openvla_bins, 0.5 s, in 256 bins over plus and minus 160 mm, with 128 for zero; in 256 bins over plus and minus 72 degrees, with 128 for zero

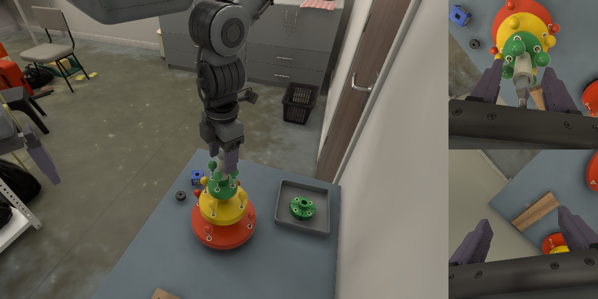R -305 59 357, 1 75 67, 79 -41 45, 94. L -4 23 583, 1 74 67, 54 56 -63, 57. Base. Camera 1429, -1 -75 -67

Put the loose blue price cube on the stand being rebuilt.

128 128 128 128 128 128 255 127 93 97 128 128 128 153 128 128 128
